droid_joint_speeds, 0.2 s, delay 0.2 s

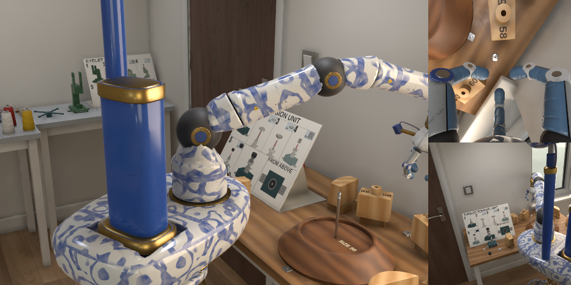R joints 47 62 0 43 10 83 -26, 502 -414 177, 4 21 -98, 92 -39 -5, 37, tips 0 -27 132, 23 13 133, -23 13 133. Torso joints 585. Base. Camera -877 -745 719, 76 57 -32, 60 -80 0

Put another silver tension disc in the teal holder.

[-0.10, -0.19, -0.21, 0.40, 0.12, -0.28, 0.94, 0.74, 0.000, 0.000, 0.000, 0.000, 0.000, 0.000, 0.000, 0.000, 0.000, 0.000, 0.000, 0.000, 0.00]
